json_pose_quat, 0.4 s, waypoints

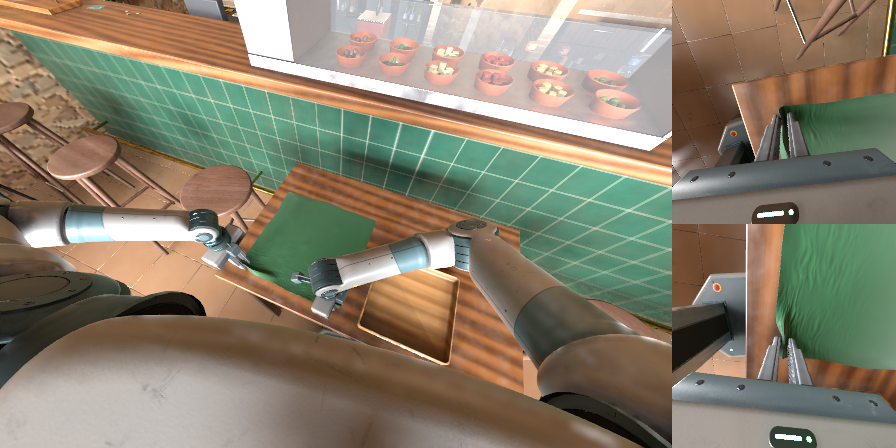R 283 64 793, 2 -5 -100, 98 -19 3, 14. L 345 407 793, 2 -5 -100, 98 -19 3, 14. Base. Camera 118 18 1544, 52 12 -85, 23 -97 0
{"right": {"position": [0.283, 0.064, 0.793], "rotation": [0.026, 0.772, 0.635, -0.008], "gripper": 0.014}, "left": {"position": [0.345, 0.407, 0.793], "rotation": [0.029, 0.770, 0.637, -0.008], "gripper": 0.014}, "base": [0.000, 0.000, 0.000]}

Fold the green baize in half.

{"right": {"position": [0.294, 0.062, 0.790], "rotation": [0.030, 0.771, 0.636, -0.010], "gripper": 0.002}, "left": {"position": [0.355, 0.405, 0.789], "rotation": [0.030, 0.770, 0.637, -0.011], "gripper": 0.002}}
